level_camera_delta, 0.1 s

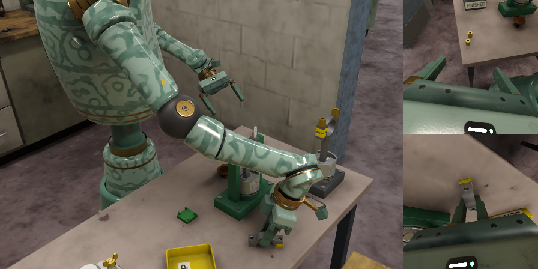R 125 730 719, -34 94 3, -8 0 -100, 21. L 66 680 1329, 49 57 -66, -86 20 -46, 110. Base. Camera 1555, -2 52 86, 100 4 0

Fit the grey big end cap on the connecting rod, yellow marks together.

R500484500500502499479 L500500500
